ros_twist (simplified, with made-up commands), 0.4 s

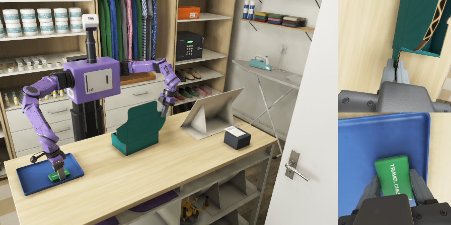R 581 -467 21, 0 12 -99, 100 1 0, 57. L 622 150 186, -3 -30 -95, -100 -2 4, 7. Base. Camera 1768 -795 923, -68 59 -44, 64 77 4

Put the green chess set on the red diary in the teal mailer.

right_twist: {linear: {x: 0.000, y: 0.000, z: 0.113}, angular: {x: 0.00, y: 0.00, z: 0.00}}
right_gripper: {position: 0.043}
left_twist: {linear: {x: 0.000, y: 0.000, z: 0.000}, angular: {x: 0.00, y: 0.00, z: 0.00}}
left_gripper: {position: 0.005}
cmd_vel: {linear: {x: 0.000, y: 0.000}, angular: {z: 0.000}}
